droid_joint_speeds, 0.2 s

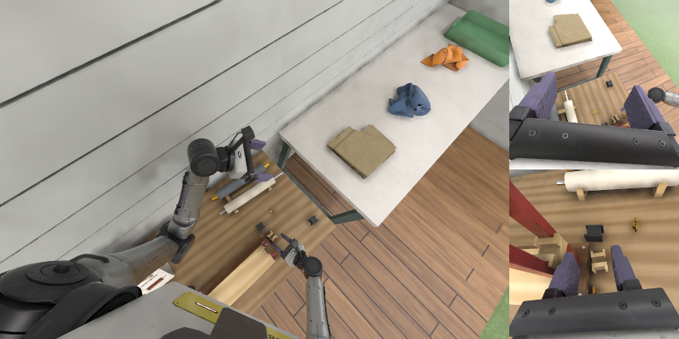R joints -23 7 -9 85 77 -50 76, 247 -91 112, 33 80 -50, 92 -38 -1, 45. L joints 7 4 -9 133 47 -87 152, 424 71 511, 44 -76 -47, -86 -50 0, 94. Torso joints 618. Base. Camera 212 19 1001, 34 13 -93, 35 -94 0

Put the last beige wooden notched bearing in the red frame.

[0.24, -0.18, 0.07, -0.68, 0.58, -0.09, -0.80, 0.52, 0.00, 0.00, 0.00, 0.00, 0.00, 0.00, 0.00, 0.00, 0.000, 0.000, 0.000, 0.00]
